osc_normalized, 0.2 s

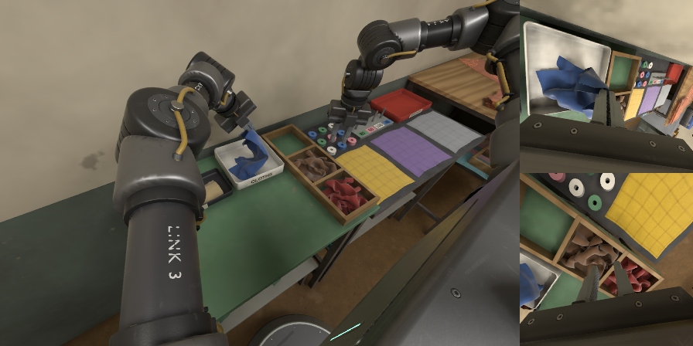R 467 -402 147, 0 0 -100, -71 -71 0, 26. L 653 -183 164, 4 -59 -81, -12 -81 58, 3. Base. Camera 161 175 615, 52 -43 -74, -60 -80 5

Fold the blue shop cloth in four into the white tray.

[0.000, 0.000, 0.000, 0.000, 0.000, 0.000, 0.53, 0.000, 0.000, 0.000, 0.000, 0.000, 0.000, 0.90, 0.000, 0.000, 0.000]
